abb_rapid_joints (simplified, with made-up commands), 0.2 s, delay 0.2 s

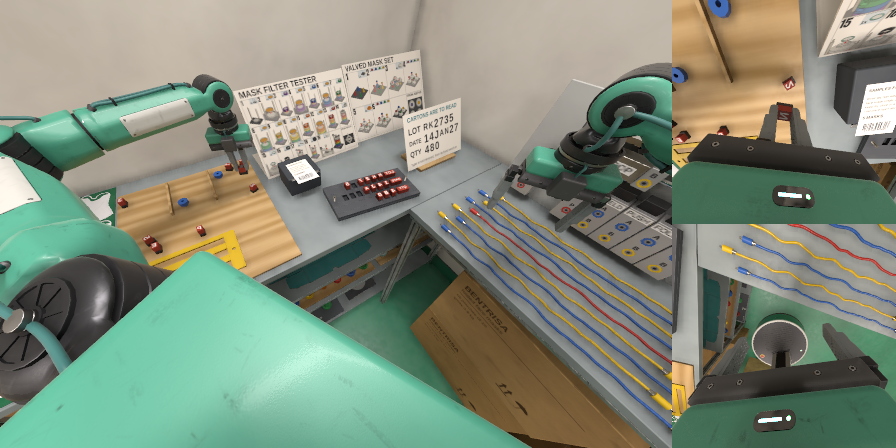R joints 98 37 -84 103 -82 99 -112, 560 -141 232, 0 0 -100, 0 -100 0, 110. L joints 109 86 -109 100 91 -90 54, 481 584 130, -1 -1 -100, 66 -75 0, 19. Torso joints 626. Base. Head 29 51. Camera 121 39 562, 55 31 -78, 49 -87 0
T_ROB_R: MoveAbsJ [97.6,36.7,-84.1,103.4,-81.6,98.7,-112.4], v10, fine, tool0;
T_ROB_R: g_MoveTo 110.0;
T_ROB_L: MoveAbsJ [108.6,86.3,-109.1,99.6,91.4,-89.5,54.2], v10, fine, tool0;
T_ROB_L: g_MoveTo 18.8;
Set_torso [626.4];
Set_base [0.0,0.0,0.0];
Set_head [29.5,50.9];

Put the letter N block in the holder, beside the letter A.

T_ROB_R: MoveAbsJ [97.7,36.7,-84.2,103.5,-81.6,98.6,-112.3], v10, fine, tool0;
T_ROB_L: MoveAbsJ [109.4,73.7,-113.0,101.5,94.8,-84.8,43.5], v400, fine, tool0;
T_ROB_L: g_MoveTo 0.0;
Set_torso [627.4];
